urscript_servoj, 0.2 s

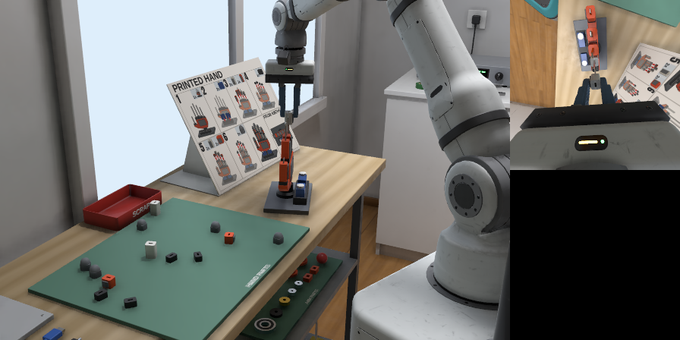R joints 13 36 78 0 67 34, 663 -136 212, 0 0 -100, 73 68 0, 20. Torso joints 475. Base. Camera -359 812 600, 72 -59 -36, -64 -77 0
servoj([0.2225, 0.6239, 1.3576, -0.0002, 1.1646, 0.6020])
rq_move(210)
set_torso([0.475])
set_base([0.000, 0.000, 0.0000])

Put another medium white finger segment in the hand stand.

servoj([0.2226, 0.6271, 1.3624, 0.0001, 1.1557, 0.6020])
rq_move(255)
set_base([0.000, 0.000, 0.0001])
